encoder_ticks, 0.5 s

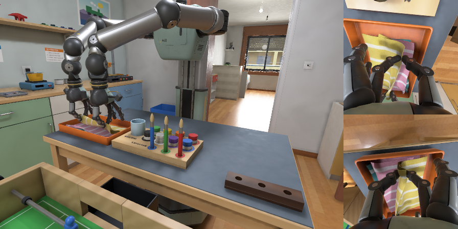R joints 88 15 -120 61 -65 15 -51, 619 -169 48, -7 -1 -100, -99 -16 7, 0, tips 0 -9 145, 23 77 145, 0 9 148, -23 87 141. L joints 90 -4 -126 50 -62 25 -21, 620 24 63, -6 -1 -100, 98 17 -6, 0, tips 0 11 146, 23 -78 145, 0 -6 147, -23 -78 145. Torso joints 791. Base. Camera 1026 658 318, -77 -56 -29, -59 80 2
3053,2219,683,2737,1306,2223,1472,0,0,-9,145,23,77,145,0,9,148,-23,87,141,3069,1997,616,2617,1339,2332,1814,0,0,11,146,23,-78,145,0,-6,147,-23,-78,145,791,0,0,2048

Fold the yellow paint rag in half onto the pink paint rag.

3042,2201,675,2695,1315,2235,1457,0,0,8,137,23,77,146,0,-20,132,-23,87,141,3042,1962,579,2528,1350,2373,1784,0,0,-9,136,23,-79,145,0,20,133,-23,-77,145,791,0,0,2048
